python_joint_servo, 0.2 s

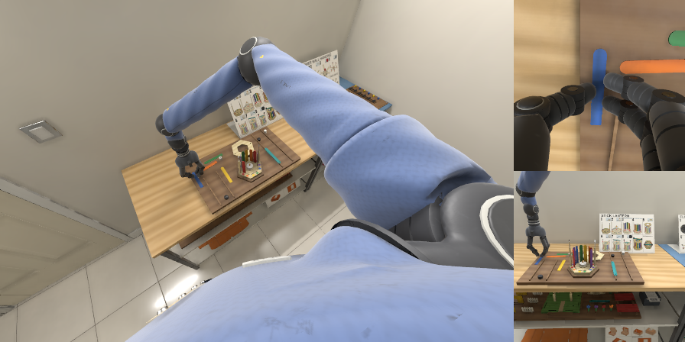R joints 88 2 -124 78 -56 5 -118, 767 111 59, -2 0 -100, 27 -96 0, 7, tips 0 -16 176, 15 14 178, -15 15 178. Torso joints 873. Base. Head -20 55. Camera 127 -27 897, 53 -19 -82, -34 -94 0
arm.servo_j([1.529, 0.026, -2.167, 1.353, -0.985, 0.091, -2.053])
arm.gripper.move(0.007)
arm.move_thumb(0.000, -0.016, 0.176)
arm.move_index(0.015, 0.014, 0.178)
arm.move_middle(-0.015, 0.015, 0.178)
torso.move(0.873)
base.move(0.000, 0.000, 0.000)
head.move(-0.346, 0.962)

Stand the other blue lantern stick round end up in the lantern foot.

arm.servo_j([1.523, 0.025, -2.170, 1.346, -0.981, 0.089, -2.056])
arm.gripper.move(0.008)
base.move(0.000, 0.000, -0.001)
head.move(-0.344, 0.961)
